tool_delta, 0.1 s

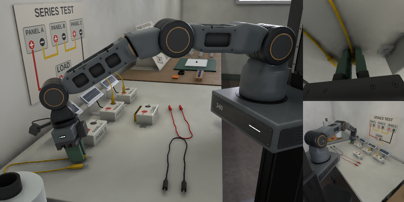R -212 411 650, 20 98 2, -2 -1 100, 12. Base. Camera 427, 0 36 93, 100 1 0

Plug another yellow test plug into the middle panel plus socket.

R449501493484492504489 B500500500
